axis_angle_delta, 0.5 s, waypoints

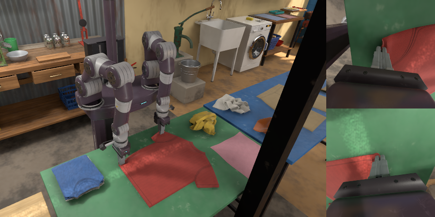R 288 -152 817, -2 0 -100, -100 1 2, 3. L 210 161 823, 1 0 -100, 100 0 1, 3. Base. Camera 1064 -542 1709, -65 53 -55, 61 79 6

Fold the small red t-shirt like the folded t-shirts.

right position: 1.8 0.0 1.9; rotation: 0.06 1.00 0.08 5.0; gripper: 0.0
left position: 4.4 0.0 4.8; rotation: -0.08 1.00 0.01 1.7; gripper: 0.1
base: 0.0 0.0 0.0
